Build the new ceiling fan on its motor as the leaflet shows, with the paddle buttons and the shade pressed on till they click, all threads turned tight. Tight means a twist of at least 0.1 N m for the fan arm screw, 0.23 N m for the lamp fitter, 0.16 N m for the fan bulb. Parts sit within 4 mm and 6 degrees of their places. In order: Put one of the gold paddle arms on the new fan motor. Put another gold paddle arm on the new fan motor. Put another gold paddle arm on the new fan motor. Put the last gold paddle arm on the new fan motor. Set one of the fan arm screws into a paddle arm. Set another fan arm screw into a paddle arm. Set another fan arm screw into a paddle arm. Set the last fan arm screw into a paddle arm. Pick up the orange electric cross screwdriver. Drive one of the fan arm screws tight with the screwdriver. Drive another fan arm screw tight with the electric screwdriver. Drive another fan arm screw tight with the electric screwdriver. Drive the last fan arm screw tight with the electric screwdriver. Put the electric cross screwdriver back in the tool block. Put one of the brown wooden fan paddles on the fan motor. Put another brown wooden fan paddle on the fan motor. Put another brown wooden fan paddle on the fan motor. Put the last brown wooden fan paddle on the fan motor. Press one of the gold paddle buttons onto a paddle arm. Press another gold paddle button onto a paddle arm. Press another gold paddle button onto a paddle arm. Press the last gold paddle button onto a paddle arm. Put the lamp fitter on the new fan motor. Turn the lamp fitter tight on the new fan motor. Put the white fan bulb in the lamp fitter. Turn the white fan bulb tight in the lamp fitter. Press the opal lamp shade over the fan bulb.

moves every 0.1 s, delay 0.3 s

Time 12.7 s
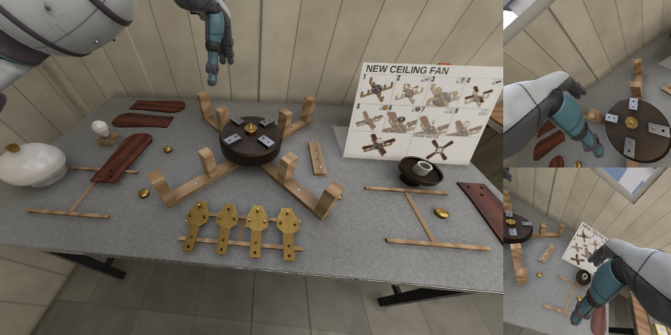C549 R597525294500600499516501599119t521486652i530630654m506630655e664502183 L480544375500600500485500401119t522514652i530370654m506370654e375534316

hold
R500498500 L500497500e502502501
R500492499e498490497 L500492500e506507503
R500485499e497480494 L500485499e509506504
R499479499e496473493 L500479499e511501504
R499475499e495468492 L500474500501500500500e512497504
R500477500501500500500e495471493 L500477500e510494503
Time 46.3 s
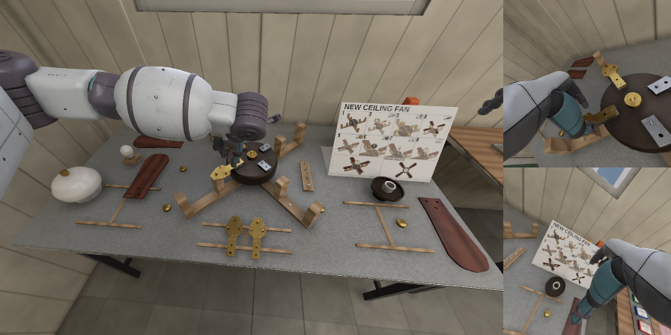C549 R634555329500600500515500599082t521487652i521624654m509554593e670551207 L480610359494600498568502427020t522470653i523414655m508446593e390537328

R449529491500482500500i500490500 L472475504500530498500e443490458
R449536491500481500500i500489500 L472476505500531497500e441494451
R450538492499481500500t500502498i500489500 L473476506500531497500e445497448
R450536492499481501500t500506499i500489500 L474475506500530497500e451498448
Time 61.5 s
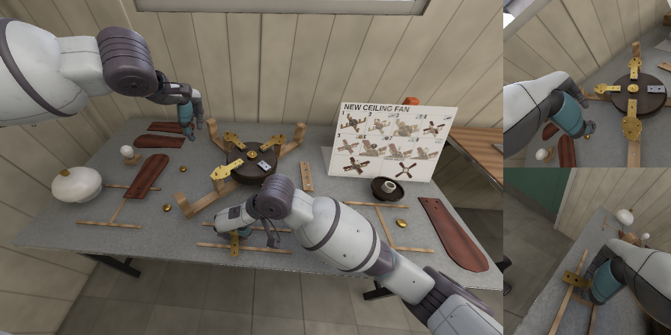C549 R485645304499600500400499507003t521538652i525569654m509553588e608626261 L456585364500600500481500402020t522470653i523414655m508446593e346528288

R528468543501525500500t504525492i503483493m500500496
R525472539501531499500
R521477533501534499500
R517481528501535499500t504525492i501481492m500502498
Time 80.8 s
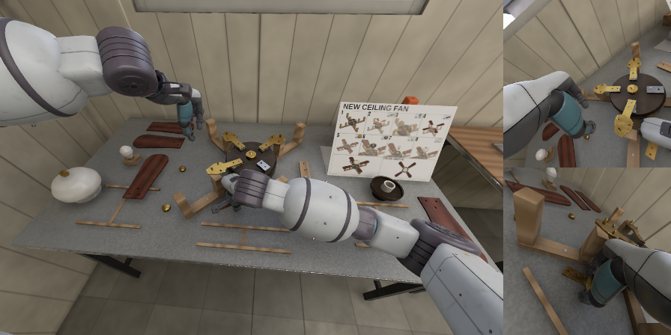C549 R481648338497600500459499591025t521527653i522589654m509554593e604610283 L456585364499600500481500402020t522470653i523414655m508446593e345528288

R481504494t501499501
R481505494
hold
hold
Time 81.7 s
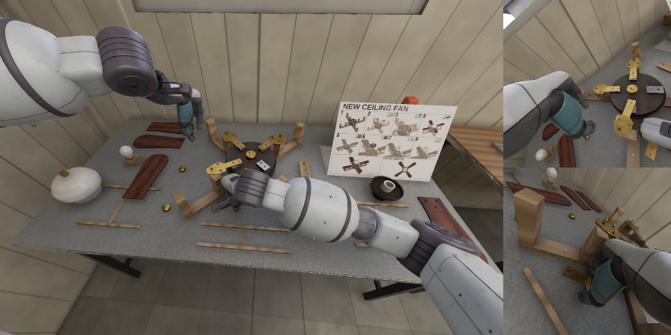C549 R481648338497600499459500591026t521526653i522590655m509554593e604610283 L456585364499600500481500402020t522470653i523414655m508446593e345528288

R477505493t502498500
hold
Rt502498500i500507500
hold
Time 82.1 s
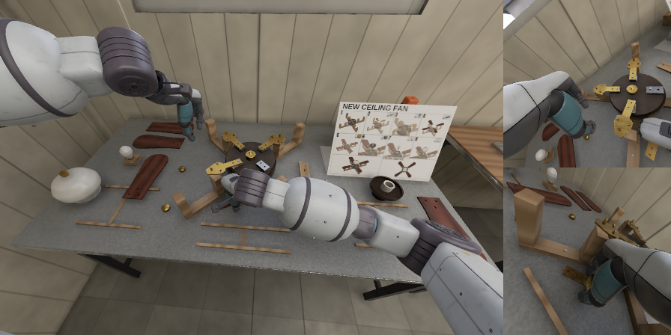C549 R481648338496600499459500591026t521526653i522590655m509554593e604609284 L456585364499600500481500402020t522470653i523414655m508446593e345528288

hold
R477497493
R477488493
R476479494t501500500
R475468494t499501500
R475455496e481474534
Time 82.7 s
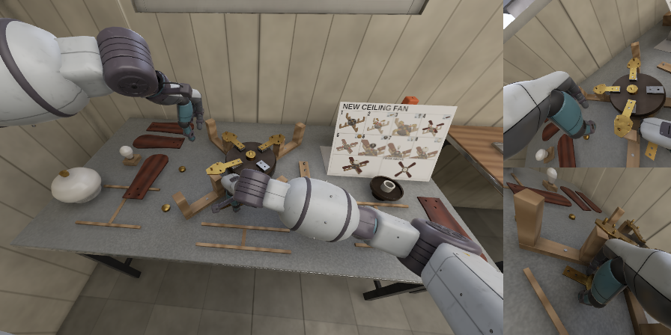C549 R481648338496600499459500591027t522525653i522590655m509554593e604609283 L456585364499600500481500402020t522470653i523414655m508446593e345528288

R478447501i500515501e481468537
R486441509i499519501e483465535
R490440512i499523501e484466533
R499461511498500496500i499520500e490475523
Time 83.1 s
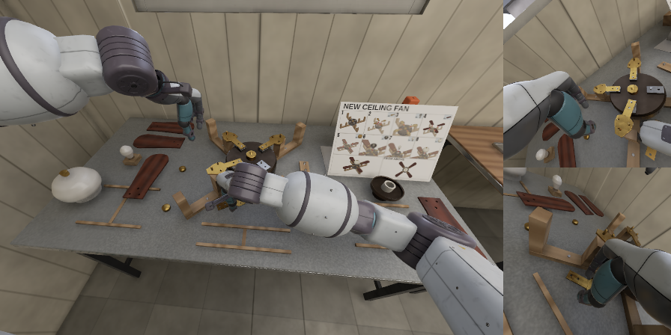C548 R478639335499600498456501590022t522525653i523581654m509554593e602606289 L456584364499600500481500402020t522470653i523414655m508446593e345528288

R507485508498504497500i499514500
R508516503i499496500
R506542499i500489500
R504553497i501489500e507522481
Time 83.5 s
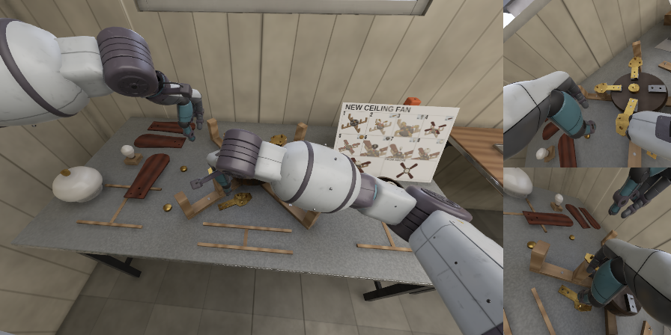C549 R477618337503600500453502588031t522525653i522599655m509554593e599595298 L456585364500600500481500402020t522470653i523414655m508446593e347528287

R506569497i502488501e506524480
R498502507498500499500t500495500i501490501
R499502506i501490501
hold
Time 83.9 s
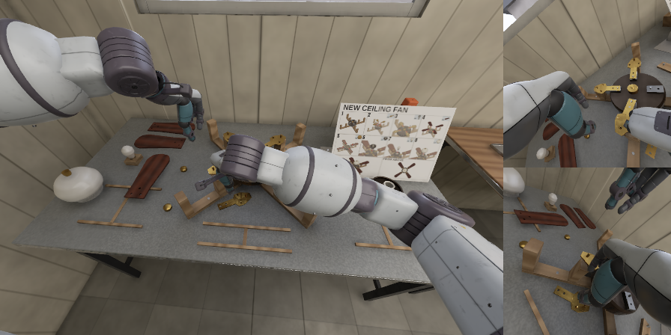C548 R478621340500600505455495589033t522525653i521602654m509554593e601599297 L456585364500600501481501402020t522470653i523414655m508446593e346528290

Rt500498500i500501500
Ri500502500
R503503498t500503500i501495500 L500500501
R507501493496501499500t500505500i501495500
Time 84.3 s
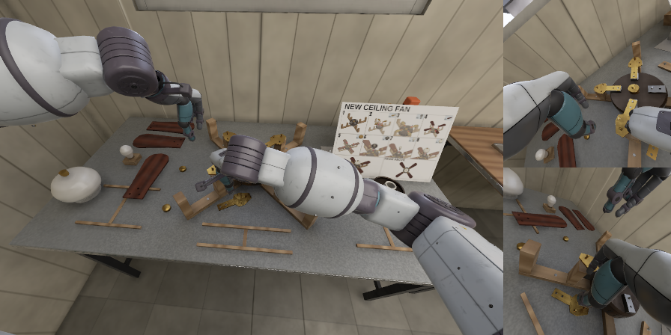C549 R478620340500600506455495589032t522521653i522593655m509554593e601598295 L456585364500600500481500402020t522470653i523414655m508446593e346528287

R513502488495501499500t500505500
R519508484495501499500t500505500i501494500e517500489
R521515484496501500500t500504500i500495500e521503484
R521524487t500504500e522507479
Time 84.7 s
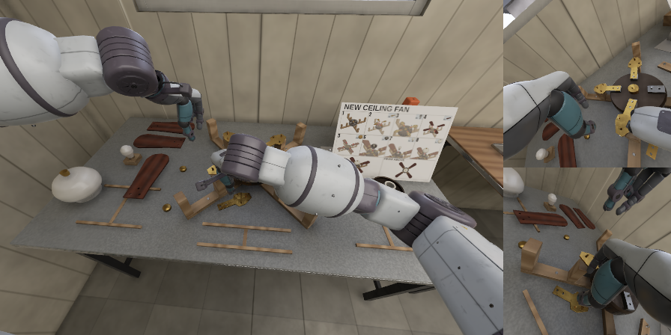C549 R479620339501600504456497590031t522523653i522594655m509554593e601598295 L456585364500600500481500402020t522470653i523414655m508446593e346528287

R518529491t500504499i500495499
R511530497t499500500i500499500
R504530501t500501500i500498500
R500528504t500506499i501494499m500500498
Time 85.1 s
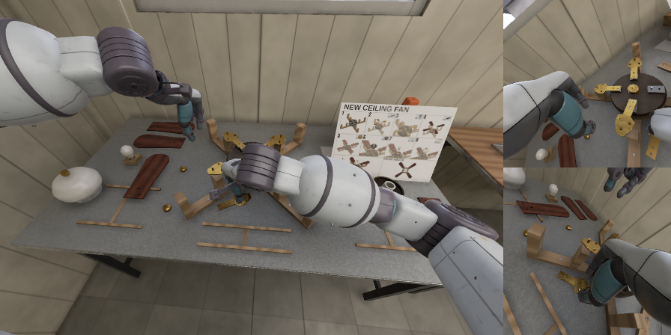C549 R487627332501600498457502590023t522528653i522587655m509554593e610600289 L456585364500600500481500402020t522470653i523414655m508446593e346528288

R498523504t500501500i500501500m500500501
R499518503m500500501e500504497
R500514501
R501512500
